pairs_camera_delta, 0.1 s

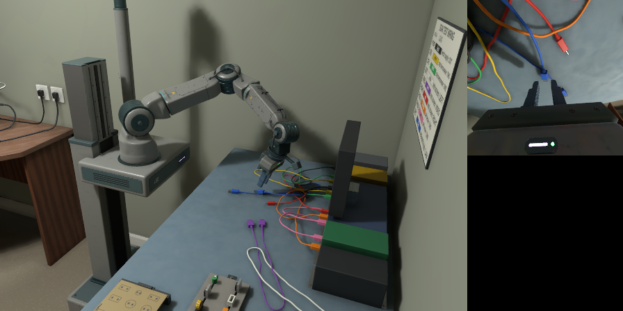R 108 97 1340, -30 78 55, -57 32 -76, 24. Base. Camera 710, 3 -90 -43

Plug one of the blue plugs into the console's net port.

position x=+2 y=+9 z=+7 rotation rx=-7.1 ry=-1.4 rz=+3.7 | base forward=+0 left=+0 turn_left=+0.0
